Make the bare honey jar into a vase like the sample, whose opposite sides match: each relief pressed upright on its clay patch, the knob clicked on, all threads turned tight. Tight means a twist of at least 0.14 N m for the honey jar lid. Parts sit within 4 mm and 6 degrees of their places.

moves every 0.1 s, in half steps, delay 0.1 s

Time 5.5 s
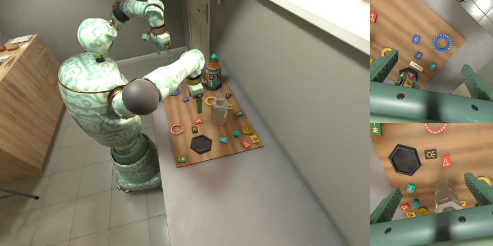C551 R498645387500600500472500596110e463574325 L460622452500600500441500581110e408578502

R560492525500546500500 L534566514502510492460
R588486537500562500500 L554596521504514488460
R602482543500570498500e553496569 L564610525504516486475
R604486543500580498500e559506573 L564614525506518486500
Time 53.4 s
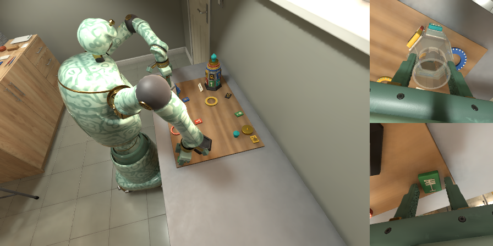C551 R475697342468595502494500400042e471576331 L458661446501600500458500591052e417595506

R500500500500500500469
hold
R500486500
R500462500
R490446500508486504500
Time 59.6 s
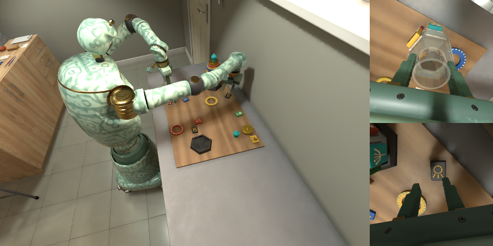C551 R549685449490599507590513457038e497630402 L458661446500600500458500591052e417595506

R508516502
R502504502498502496500
hold
hold
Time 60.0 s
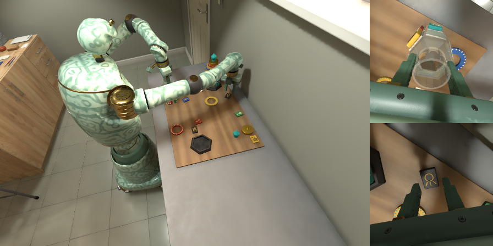C551 R552688449499600500584501445038e496631403 L458661446500600500458500591052e417595506

hold
hold
R494526498498500502507
R490548498
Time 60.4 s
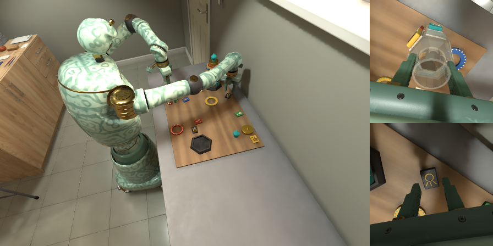C551 R551688450500600500584500445042e496631403 L458661446501600500458500591052e417595506

R492548500498498502500
R498530500
R500516500
hold
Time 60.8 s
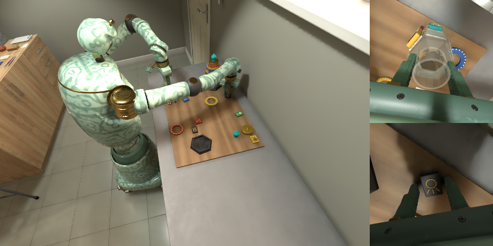C551 R550697449499600499584500446045e495635405 L458661446501600500458500591052e417595506

hold
hold
R500500500500500500460
R500500500500500500460
R500500500500500500467
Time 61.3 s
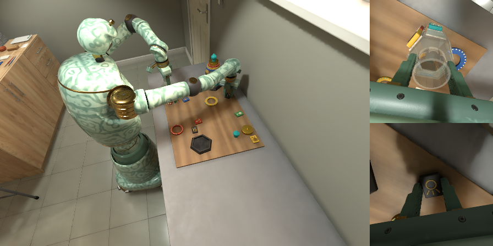C551 R550697450499600499584500446031e494636405 L458661446501600500458500591052e417595506

hold
R500486498
R500462498
R484446492506492508500
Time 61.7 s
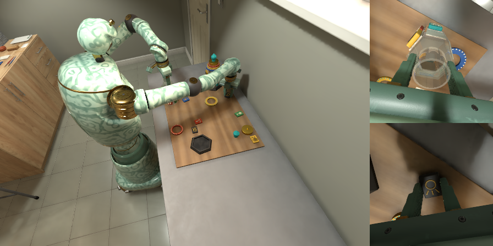C551 R550695449499600499584500446031e495635405 L458661446501600500458500591052e417595506

R454444481518476522500e533500410
R426446465528462532500
R403448453534454538500
R387452451538450538500
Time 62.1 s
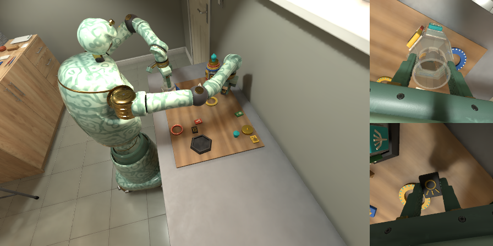C551 R542685446487599509590515460031e500635387 L458661446501600500458500591052e417595506

R377458453544452537500
R375466455548454535500
R376472457550456531500
R372476461556458529500
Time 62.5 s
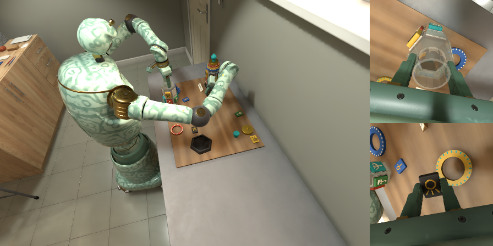C551 R515675435456584531589545507031e500640362 L458661446501600500458500591052e417595506

R370480467562460529500
R372484475570460529500e451560423
R374488485580462527500e445564435
R388494501588468525500e446570457
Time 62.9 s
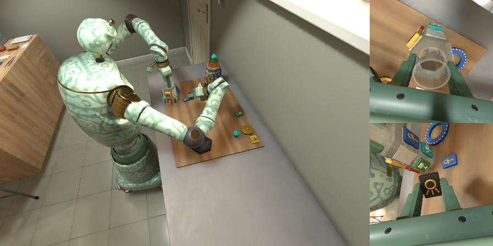C551 R489672429431556547572545553031e492651343 L458661446501600500458500591052e417595506

R414498521592476525500e450580491
R446504537588484521500
R478506542570492515500
R494504536546498509500
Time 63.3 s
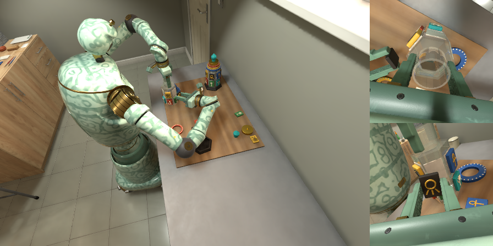C551 R474672433418516556558515580031e482667340 L458661446501600500458500591052e417595506

R500502520522500506500
R500500506506500502500
hold
hold
R486500506502500504500
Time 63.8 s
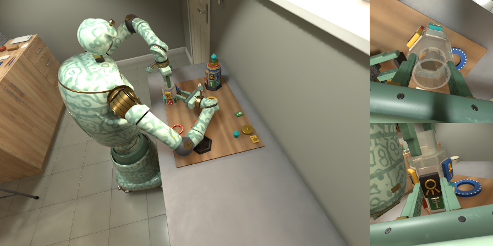C551 R473672438417500556556500583031e480673345 L458661446501600500458500591052e417595506

R474500512504502506500
R470502516504502504500
R476500514
R480500512
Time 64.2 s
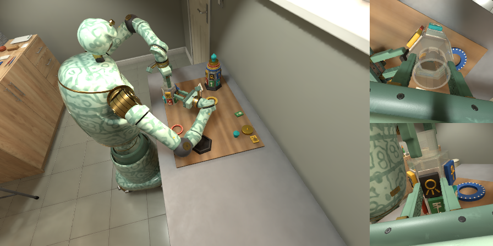C551 R469673440418496557557500582031e478675346 L458661446501600500458500591052e417595506

R484498510
R486500508
hold
hold
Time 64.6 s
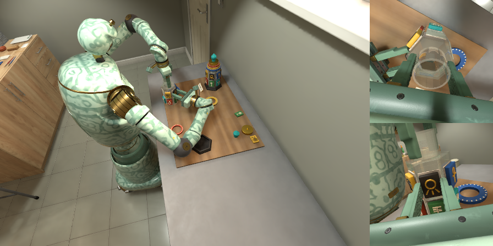C551 R467673441418497557557500582031e477676346 L458661446501600500458500591052e417595506

R488500508500498502510
R490500506500498502507
hold
hold
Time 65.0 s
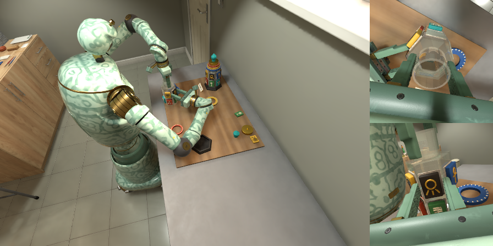C551 R467673442418497557557500582038e477676347 L457661446500600500458500591052e417595506

hold
hold
R518500486
R542502472500500496500 L502504498
R544506473500502470500 L502480498
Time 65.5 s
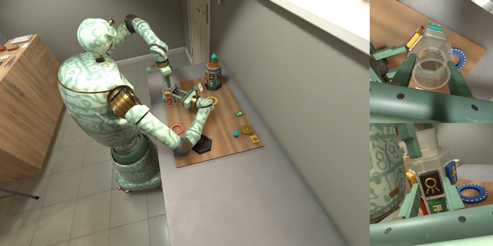C551 R469673440418497557557500582038e478676346 L457661446500600500458500591052e417595506

R526514490501502440500 L502452500500494500500
R512518504501498420500 L498442502500474498500
R508522512499494410500 L492454506500450498500
R512524518495490408500 L486468514500434500500
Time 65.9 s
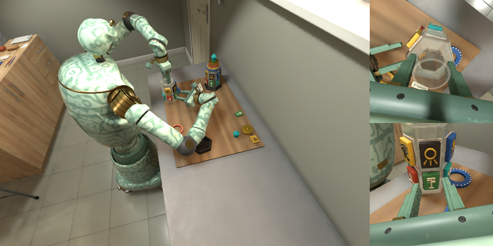C551 R474676438424533557551475582038e483668343 L457653447500600501447500585052e415591505

R512524522493486408500 L482476524500426500500
R510524526491480408500 L474484534500422498500
R510524528487474410500 L468492540500422498500
R512522528481472412500 L463498546500422500500e467508550
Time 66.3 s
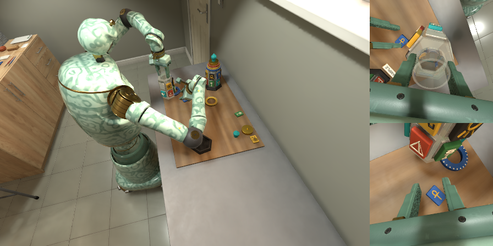C551 R477681443456577546516457589038e491658347 L453649452500600501411500545052e411588509

R514522524477470414500 L461504550500422500500
R516520518473468416500 L457508552500422500500
R516518512469466420500 L455510557500422500500
R514514506471472436500e519432590 L455512557500422500500
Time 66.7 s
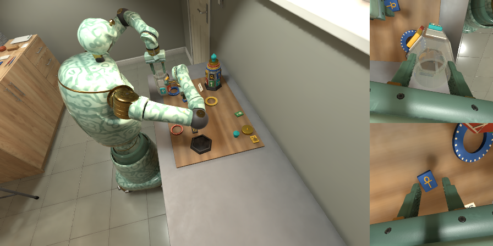C551 R479686448496596528478472593038e499647364 L446650462500600501400500496052e403591520

R512510500475480454500e513432570 L455512557500422500500
R508504498486490476500e506456540 L457510554500424500500
R502500498e500482514 L461506550500426500500
R498500498500500498500 L468502538500438500500
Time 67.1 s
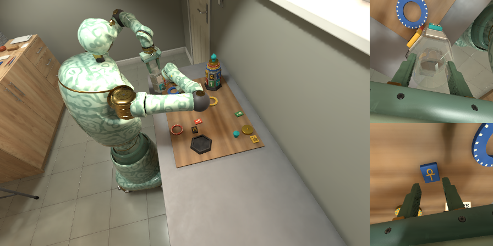C551 R482688449528595513458500591038e502635378 L437653474500600501418500443052e392594531

L476498526500454500500
L488498512502476502500
hold
L500496498500500500500
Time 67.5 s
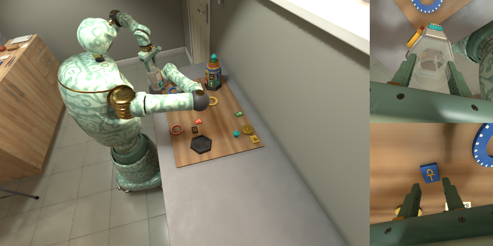C551 R482688449529595513458500591038e502634379 L432654481499600501442500418052e386596536

hold
L498496500
hold
hold
hold
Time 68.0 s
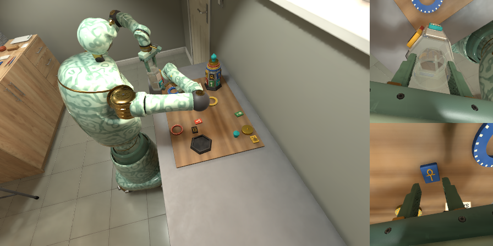C551 R482688449528595513458500591038e502634379 L433654481499600501442500418052e385596536

hold
R498500498
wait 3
R502518502500502500507e502502500
R506536504502502500500e500506502
R506536504e500506500
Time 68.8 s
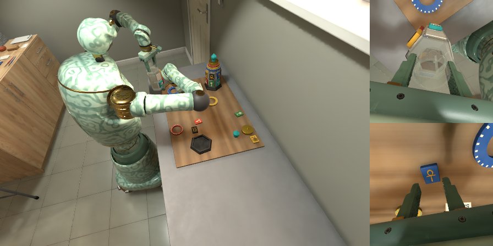C551 R482689449528595513459500591045e502634379 L432654481499600501442500418052e386596536

R504526502e500502500
hold
R500504500
hold
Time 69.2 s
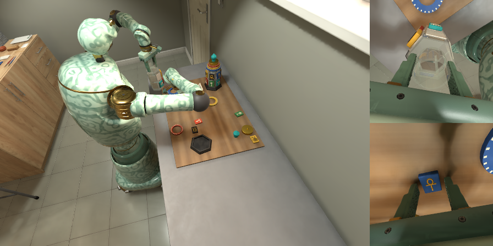C551 R483696449529595513459500591045e502635379 L432654481499600501442500418052e386596536

hold
R498498498500500500460
R498498498500500500460
R500498498500500500469
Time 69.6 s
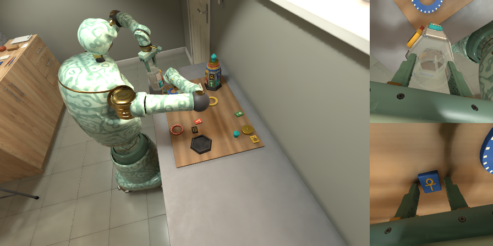C551 R483696450528595513459500591031e502635379 L433654481499600501442500418052e386596536

hold
R500494500 L502496496
R500474500e502470504 L516496476
R498454500502502504500e504458496 L531494454
R494456496512514526500 L547488431
